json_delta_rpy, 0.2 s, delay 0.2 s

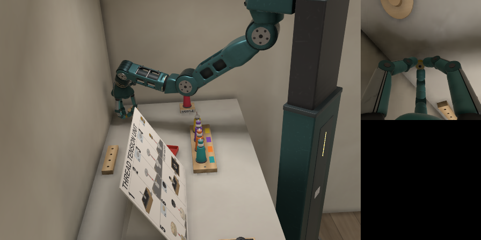R 646 176 41, 1 1 -100, -95 33 0, 14, tips 0 -16 152, 12 7 151, -14 8 151. Base. Camera -535 1158 822, 58 -66 -48, -77 -63 -6

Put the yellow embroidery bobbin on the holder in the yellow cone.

{"arm": {"position": {"x": -9.2, "y": -2.3, "z": 2.2}, "rotation": {"roll": -0.1, "pitch": 0.1, "yaw": -0.4}, "grip": 0.00, "thumb": {"thumb_x": 0.0, "thumb_y": -1.1, "thumb_z": 0.2}, "middle": {"middle_x": -1.1, "middle_y": 0.0, "middle_z": 0.1}}}
